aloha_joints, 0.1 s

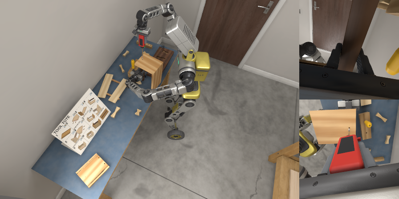R joints 144 18 -110 74 -41 104 -17, 399 -81 484, -1 0 -100, 94 -33 -1, 42. L joints 73 16 -107 65 5 69 62, 395 -90 160, -49 -87 0, 87 -49 0, 32. Torso joints 446. Base. Camera 306 1043 1473, 1 -52 -85, -100 -6 3
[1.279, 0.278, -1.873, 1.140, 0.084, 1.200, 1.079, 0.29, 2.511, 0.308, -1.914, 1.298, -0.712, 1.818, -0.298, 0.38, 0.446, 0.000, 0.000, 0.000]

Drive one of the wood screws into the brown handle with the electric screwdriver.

[1.279, 0.278, -1.873, 1.139, 0.083, 1.201, 1.078, 0.20, 2.512, 0.308, -1.913, 1.296, -0.712, 1.820, -0.299, 0.29, 0.446, 0.000, 0.000, 0.000]
